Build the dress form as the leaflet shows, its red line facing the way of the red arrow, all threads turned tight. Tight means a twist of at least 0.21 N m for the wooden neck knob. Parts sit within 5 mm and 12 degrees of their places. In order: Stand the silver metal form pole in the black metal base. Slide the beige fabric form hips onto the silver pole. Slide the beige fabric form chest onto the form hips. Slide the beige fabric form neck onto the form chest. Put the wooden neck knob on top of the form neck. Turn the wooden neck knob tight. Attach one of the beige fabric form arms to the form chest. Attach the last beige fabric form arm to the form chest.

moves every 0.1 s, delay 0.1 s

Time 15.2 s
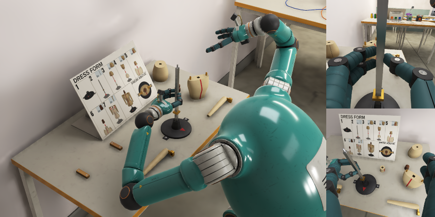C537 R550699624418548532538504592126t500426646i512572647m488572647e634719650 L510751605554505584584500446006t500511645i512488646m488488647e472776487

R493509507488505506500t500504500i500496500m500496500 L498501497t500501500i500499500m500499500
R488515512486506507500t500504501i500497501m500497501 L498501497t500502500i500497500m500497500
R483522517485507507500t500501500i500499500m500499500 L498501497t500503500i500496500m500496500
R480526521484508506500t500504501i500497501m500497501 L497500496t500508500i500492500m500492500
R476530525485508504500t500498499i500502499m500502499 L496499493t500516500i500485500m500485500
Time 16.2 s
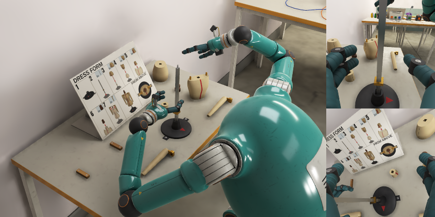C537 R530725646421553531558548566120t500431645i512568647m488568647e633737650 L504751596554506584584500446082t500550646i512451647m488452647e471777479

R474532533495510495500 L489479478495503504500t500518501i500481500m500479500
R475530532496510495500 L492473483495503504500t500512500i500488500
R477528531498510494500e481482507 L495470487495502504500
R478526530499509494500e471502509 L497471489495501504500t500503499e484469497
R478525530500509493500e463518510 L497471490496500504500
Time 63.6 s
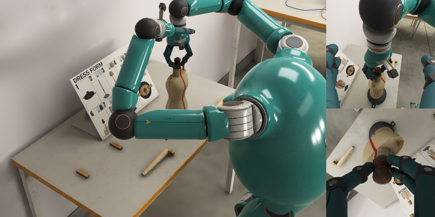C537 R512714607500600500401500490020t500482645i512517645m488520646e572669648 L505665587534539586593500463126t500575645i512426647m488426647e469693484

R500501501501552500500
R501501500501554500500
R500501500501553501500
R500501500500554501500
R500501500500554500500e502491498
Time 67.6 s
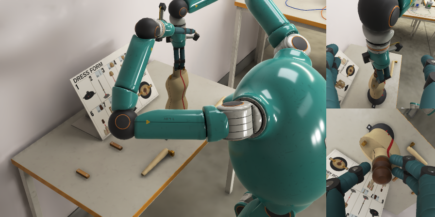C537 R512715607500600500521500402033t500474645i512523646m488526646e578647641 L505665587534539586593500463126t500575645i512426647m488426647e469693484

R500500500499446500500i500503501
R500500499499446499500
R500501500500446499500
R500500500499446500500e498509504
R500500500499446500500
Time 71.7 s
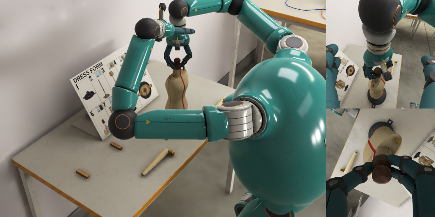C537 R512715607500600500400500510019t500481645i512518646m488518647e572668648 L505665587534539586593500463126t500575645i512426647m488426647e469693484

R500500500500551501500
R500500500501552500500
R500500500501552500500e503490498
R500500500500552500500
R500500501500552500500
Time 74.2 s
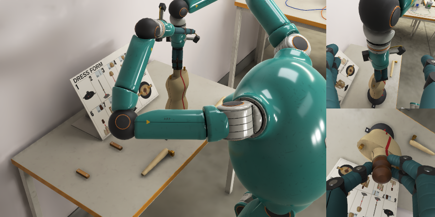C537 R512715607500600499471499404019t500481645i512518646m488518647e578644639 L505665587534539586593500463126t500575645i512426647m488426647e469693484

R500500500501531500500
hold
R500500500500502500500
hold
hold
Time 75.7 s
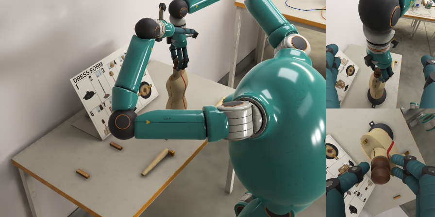C537 R512715607500600500549500413036t500473646i512525647m488526647e577649643 L505665587534539586593500463126t500575645i512426647m488426647e469693484

R499500500500446500500
R500500499499446499500
R500500500499446499500e497509503
R500500500499447500500
R500500499499446500500
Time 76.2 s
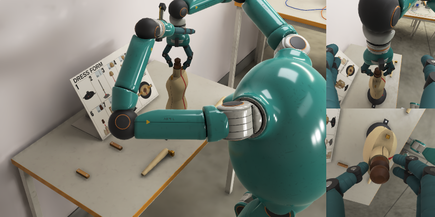C537 R512715607500600500600500495038t500472646i512527647m488527647e576655645 L505665587534539586593500463126t500575645i512426647m488426647e469693484

R500502500500446500500
R499500500500446500500e499507503
R500500500500446500500
R500499500499446499500
R500499500499446499500
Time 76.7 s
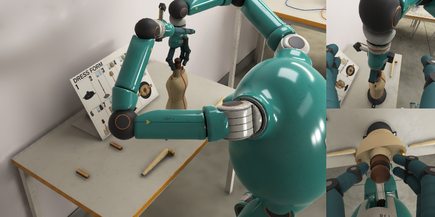C537 R512715607500600500558500581038t500472646i512527647m488527647e575659647 L505665587534539586593500463126t500575645i512426647m488426647e469693484

R500500500499446500500e499506502
R500500500499447500500
R500500500500447500500
R500501500500446500500
R500500500499446499500
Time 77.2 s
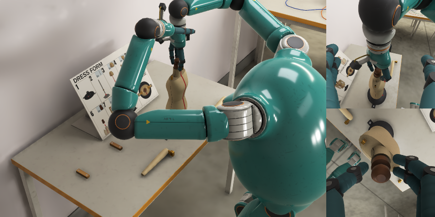C537 R512715607500600500463500593038t500472646i512527647m488527647e574664648 L505665587534539586593500463126t500575645i512426647m488426647e469693484

R500500500499446499500e498506501
R500500500500447500500
R500500500500447500500
R500500499499446499500
R500500500499450499500e498505500
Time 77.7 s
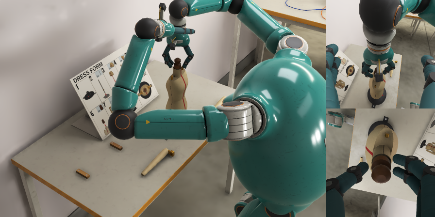C537 R512715607500600500402500518038t500472646i512527647m488527647e572668649 L505665587534539586593500463126t500575645i512426647m488426647e469693484

R500500500500468500500
hold
R500501500
R500500500500500500500
Rt500505500i500496500m500495500
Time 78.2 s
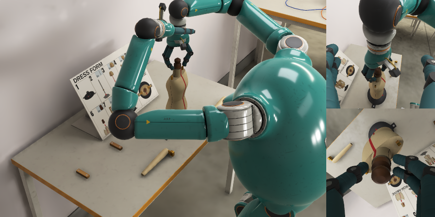C537 R512715607500600500404500471038t500472646i512527647m488527647e572670649 L505665587534539586593500463126t500575645i512426647m488426647e469693484

R500500501i500495500m500494500
Rt500506500i500495500m500494500
Rt500506500i500495500m500494500
R500500500500501500500t500505500i500495500m500494500
Rt500501500i500495500m500494500
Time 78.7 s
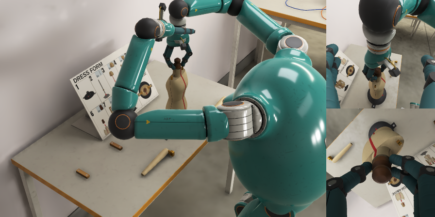C537 R512715607500600500404500471025t500479646i512521647m488520647e572670649 L505665587534539586593500463126t500575645i512426647m488426647e469693484

Rt500505498i500497499m500496498
R500500500500501500500t500515494i500491497m500490496
R500500500500502500500t500523490i500485494m500485493
R500500500500503500500t500524489i500483493m500482493
R500499500500506500500i500482493m500482493
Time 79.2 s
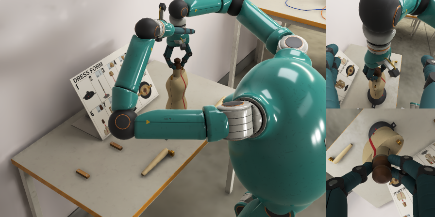C537 R512715607500600500404500473020t500481645i512519646m488518646e572670649 L505665587534539586593500463126t500575645i512426647m488426647e469693484

R500499500500514500500t500521491i500485494m500484494
R499499500500524500500t500516494i500488496m500487496
R500499500500536500500
R500499500501546500500
R500500500501550500500e503491499
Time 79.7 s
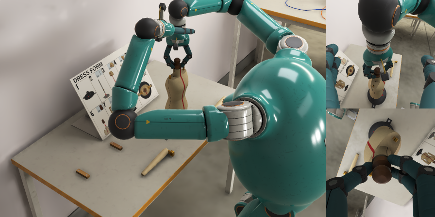C537 R512715607500600500402500517020t500481645i512519646m488518647e572669649 L505665587534539586593500463126t500575645i512426647m488426647e469693484

R500500500501552501500
R500500500501552501500
R500500500500552500500
R500499500500553500500e503490498
R500499500501553500500
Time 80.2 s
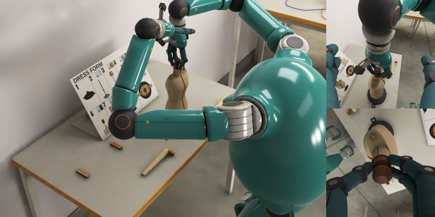C537 R512715607500600500458500591020t500481645i512519646m488518647e573665648 L505665587534539586593500463126t500575645i512426647m488426647e469693484

R500500500501552501500
R500500500501551501500
R501500501501552500500
R501500501500552500500e503489497
R500500500500552501500
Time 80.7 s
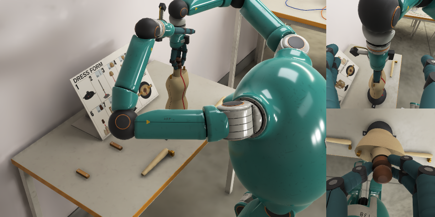C537 R512715607500600500551500586020t500481645i512519646m488518647e574661647 L505665587534539586593500463126t500575645i512426647m488426647e469693484

R500500500501553501500
R500500500501552500500
R500499500501551500500
R500500500501551500500
R501500500501552500500e503489496
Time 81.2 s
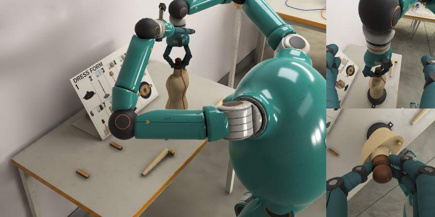C537 R512715607500600500600500507020t500481645i512519646m488518647e576656645 L505665587534539586593500463126t500575645i512426647m488426647e469693484

R500499500500552500500
R500500500500552500500
R500500500501552500500
R501499500501552500500e502488495
R500500500501552500500
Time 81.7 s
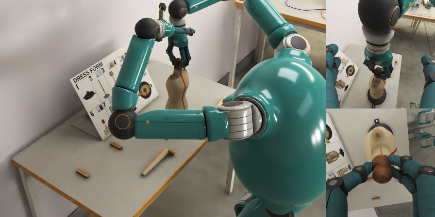C537 R512715607500600500555500416020t500481645i512519646m488519647e577650643 L505665587534539586593500463126t500575645i512426647m488426647e469693484

R500500500501553501500
R500500500501552501500
R500499501501551500500e502486491
R500499500500552500500
R500500500501548500500
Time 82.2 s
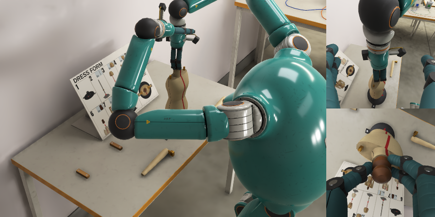C537 R512715607500600500471500404021t500481645i512519646m488519647e578645640 L505665587534539586593500463126t500575645i512426647m488426647e469693484

R501500500501531500500
hold
R500500500500502500500
Rt500518493i500487495m500485494
Rt500514495i500490497m500488496
R500499500500497500500t500505499i500496499m500496499
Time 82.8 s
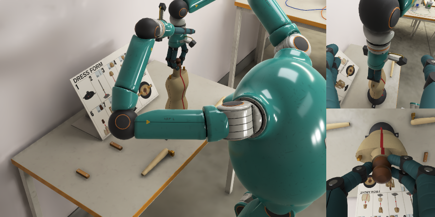C537 R512715607500600500438500421020t500481645i512519646m488519647e578642638 L505665587534539586593500463126t500575645i512426647m488426647e469693484

R500499500500490500500t500499500i500501500m500501500
R500500500500473500500t500498500i500502500m500502500
R500500500499456499500t500497500i500503500m500504500
R500500500499448499500t500496500i500504500m500504500
R500500500499446500500t500494500i500506500m500507500
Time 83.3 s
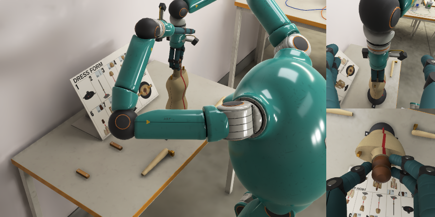C537 R512715607500600500472500404026t500478646i512521647m488521647e578645640 L505665587534539586593500463126t500575645i512426647m488426647e469693484

R500500500500446500500m500505500
R500500500500446500500e498508504
R500500499499446500500i500501500
R500500500499447499500
R500500500500446499500
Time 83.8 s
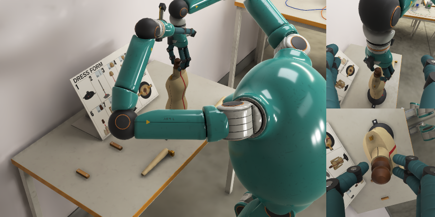C537 R512715607500600500566500425038t500472646i512527647m488527647e577650643 L505665587534539586593500463126t500575645i512426647m488426647e469693484

R500501500500447500500e499508504
R500501500499447500500
R500500500499446500500
R500500500499446500500
R500500500500446499500e498507502
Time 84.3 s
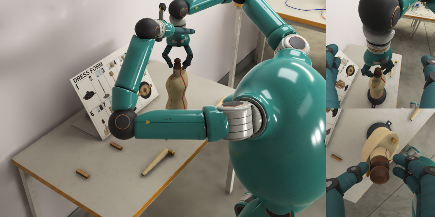C537 R512715607500600500599500515038t500472646i512527647m488527647e576656646 L505665587534539586593500463126t500575645i512426647m488426647e469693484

R500500499500446499500
R499499499499447500500
R500501500499447500500
R500500501499446500500e498507502
R500500500499446499500
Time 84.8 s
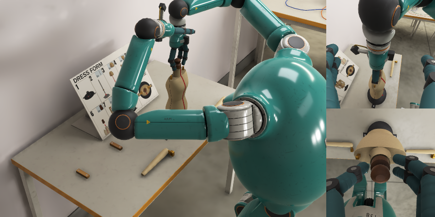C537 R512715607500600500531500595038t500472646i512527647m488527647e574662647 L505665587534539586593500463126t500575645i512426647m488426647e469693484

R500500499500446500500
R500500500500446500500
R500500500499446500500e498506501
R500500500499447499500
R500500500499446500500
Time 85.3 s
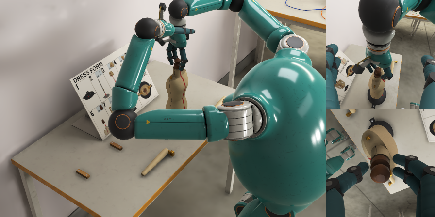C537 R512715607500600500445500584038t500472646i512527647m488527647e573665648 L505665587534539586593500463126t500575645i512426647m488426647e469693484

R500500500500446500500
R500500500500446500500e498505500
R500500499499446499500
R500500500499450499500
R500501501500468500500
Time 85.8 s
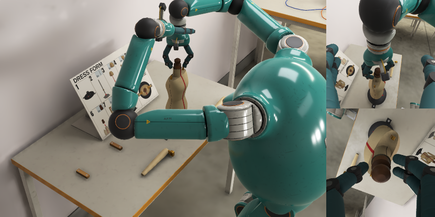C537 R512715607500600500400500499038t500472646i512527647m488527647e572669648 L505665587534539586593500463126t500575645i512426647m488426647e469693484

hold
R500500500500498500500
hold
hold
R500500499t500505500i500495500m500495500
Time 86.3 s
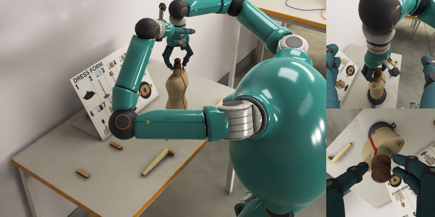C537 R512715607500600500404500471038t500472646i512527647m488527647e572670649 L505665587534539586593500463126t500575645i512426647m488426647e469693484

Rt500506500m500494500
R500499499t500506500i500495500m500494500
R500499499500501500500t500506500i500494500m500494500
Rt500506500i500495500m500494500
Rt500503500i500494500m500494500
